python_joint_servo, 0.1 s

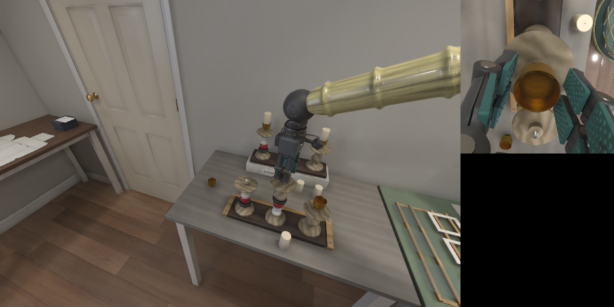R joints 136 26 49 112 -55 -64 -5, 650 -52 278, 0 0 -100, -92 38 0, 49. Torso joints 609. Base. Camera 136 20 694, 79 19 -58, 23 -97 0
arm.servo_j([2.373, 0.457, 0.856, 1.961, -0.964, -1.111, -0.087])
arm.gripper.move(0.049)
torso.move(0.609)
base.move(0.000, 0.000, 0.000)

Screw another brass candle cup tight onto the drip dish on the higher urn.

arm.servo_j([2.308, 0.501, 0.938, 1.960, -1.030, -1.172, -0.520])
torso.move(0.610)
